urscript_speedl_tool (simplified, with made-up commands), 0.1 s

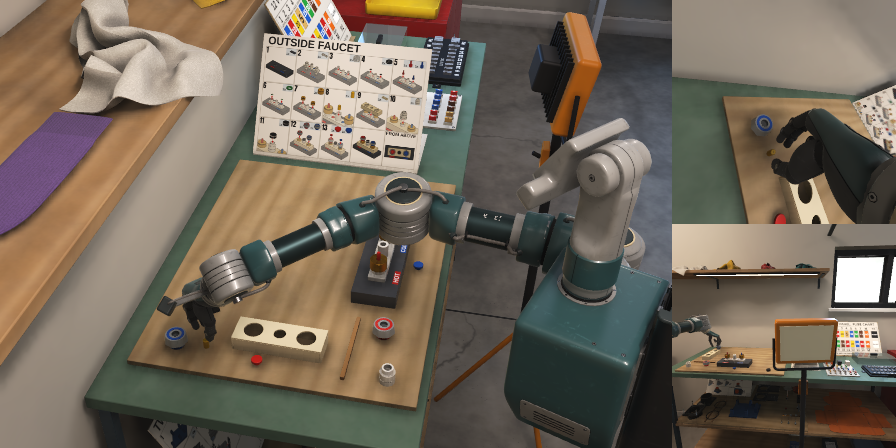R -243 1083 1112, 2 100 1, -54 0 84, 25, tips 15 27 124, 23 67 125, 6 67 125, -10 40 66, -22 39 60. Base. Camera 1152, 0 60 80, 100 0 0

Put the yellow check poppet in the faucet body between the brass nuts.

speedl(in_tool([0.000, 0.000, 0.000, 0.00, 0.00, 0.00]), a=5)
rq_move(188)
set_thumb([0.000, 0.000, 0.000])
set_index([0.000, 0.000, 0.000])
set_middle([0.000, 0.000, 0.000])
set_ring([0.000, 0.000, 0.000])
set_little([0.000, 0.000, 0.000])
set_base([0.000, 0.000, 0.00])
